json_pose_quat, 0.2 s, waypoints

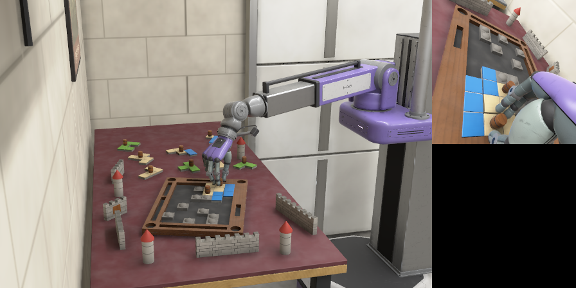R 762 325 42, 0 3 -100, 77 64 2, 26, tips 15 27 122, 24 68 123, 7 69 123, -8 30 75, -17 30 65. Base. Camera 1128 1816 672, -22 -92 -32, -97 23 -1
{"arm": {"position": [0.762, 0.325, 0.042], "rotation": [0.007, -0.426, -0.904, -0.012], "gripper": 0.026, "thumb": [0.015, 0.027, 0.122], "index": [0.024, 0.068, 0.123], "middle": [0.007, 0.069, 0.123], "ring": [-0.008, 0.030, 0.075], "little": [-0.017, 0.030, 0.065]}, "base": [0.000, 0.000, 0.000]}

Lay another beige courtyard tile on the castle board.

{"arm": {"position": [0.762, 0.325, 0.046], "gripper": 0.028, "thumb": [0.015, 0.025, 0.122], "index": [0.024, 0.070, 0.123], "middle": [0.006, 0.070, 0.123], "ring": [-0.009, 0.031, 0.077], "little": [-0.017, 0.032, 0.069]}}
